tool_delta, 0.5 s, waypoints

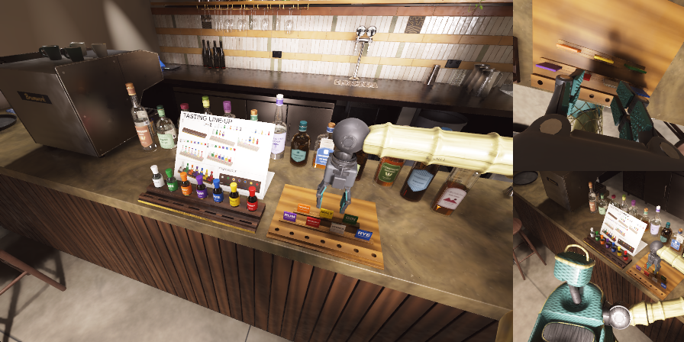R 234 485 500, -1 100 0, 95 1 -32, 58. Base. Head -16 36. Camera 617, 0 59 81, 100 0 0

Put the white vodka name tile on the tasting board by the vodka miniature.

R503539541499500500500 B500500500
